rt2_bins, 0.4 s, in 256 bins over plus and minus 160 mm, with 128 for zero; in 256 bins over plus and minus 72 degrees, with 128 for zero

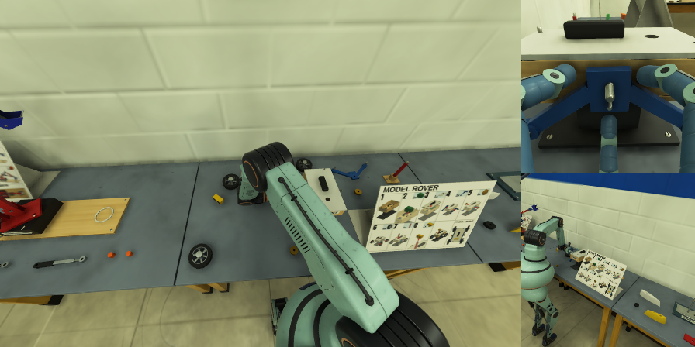R 437 -13 119, -2 -100 -1, -86 2 -51, 63, tips 0 -42 146, 33 19 146, -33 20 146. Base. Camera 43 205 767, 62 -4 -78, -7 -100 0

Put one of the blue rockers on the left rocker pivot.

0 128 128 128 128 129 128 166 128 133 129 122 125 129 133 124 129 128 128 128
